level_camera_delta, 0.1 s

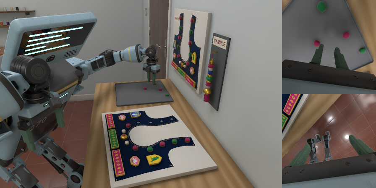R -294 372 502, 0 100 0, -36 0 -93, 110. L 64 517 1288, 0 100 -1, 75 0 -66, 32. Base. Camera 590, -1 43 90, 100 1 0

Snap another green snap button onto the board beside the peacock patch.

R500500500 L515511548501500500500 B500500500
